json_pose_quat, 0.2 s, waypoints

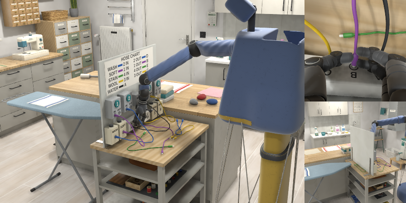R 902 -187 77, 17 2 -99, -7 100 0, 5, tips 0 -15 159, 15 11 161, -15 14 161. Base. Camera -516 1993 1134, 49 -81 -32, -86 -51 -2
{"arm": {"position": [0.902, -0.187, 0.077], "rotation": [0.086, -0.033, 0.996, 0.005], "gripper": 0.005, "thumb": [0.000, -0.015, 0.159], "index": [0.015, 0.011, 0.161], "middle": [-0.015, 0.014, 0.161]}, "base": [0.000, 0.000, 0.000]}

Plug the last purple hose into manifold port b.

{"arm": {"position": [0.904, -0.187, 0.078], "rotation": [0.087, -0.033, 0.996, 0.006], "gripper": 0.000, "thumb": [0.000, -0.006, 0.154], "index": [0.015, 0.003, 0.156], "middle": [-0.015, 0.005, 0.157]}}
